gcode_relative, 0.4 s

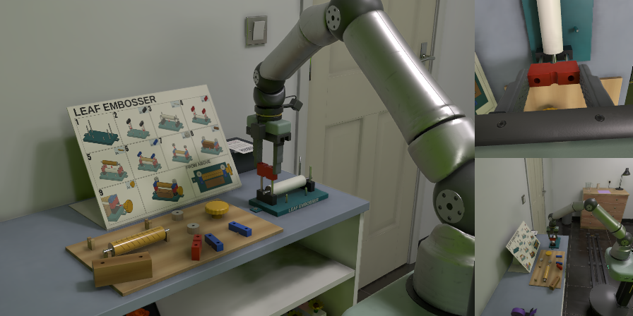R 635 -154 111, 0 0 -100, -100 1 0, 57. Base. Camera -312 778 576, 71 -63 -32, -66 -75 0

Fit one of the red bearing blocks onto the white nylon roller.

G91 G1 X0.1 Y0.0 Z-2.0 A0.0 B0.0 C0.0 S46.7
